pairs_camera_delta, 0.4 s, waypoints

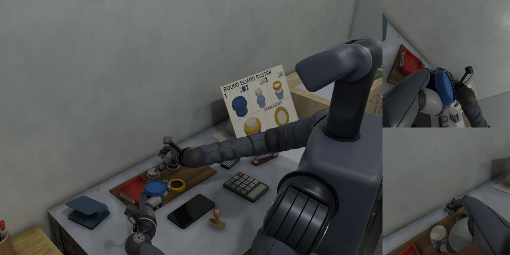R -120 132 1449, -68 52 52, 14 -60 79, 66, tips 15 6 124, 23 87 125, 7 87 125, -10 40 66, -21 39 59. L -74 184 1186, 72 -50 47, 64 25 -72, 0, tips 15 -45 121, 24 -57 123, 5 -43 118, -10 -44 56, -22 -42 51. Camera 1678, 1 -86 -50

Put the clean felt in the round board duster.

R: position x=-17 y=+23 z=+18 rotation rx=+0.0 ry=-0.1 rz=+0.0 grip=-8 thumb thumb_x=+0 thumb_y=+6 thumb_z=+0 index index_x=+0 index_y=-3 index_z=+0 middle middle_x=+0 middle_y=-3 middle_z=+0 ring ring_x=+0 ring_y=+0 ring_z=+0 little little_x=+0 little_y=-1 little_z=+0 | L: position x=+0 y=+0 z=-1 thumb thumb_x=-4 thumb_y=-11 thumb_z=-4 index index_x=-2 index_y=+6 index_z=-2 middle middle_x=+0 middle_y=+6 middle_z=-5 ring ring_x=+0 ring_y=+1 ring_z=+0 little little_x=+0 little_y=+0 little_z=+0
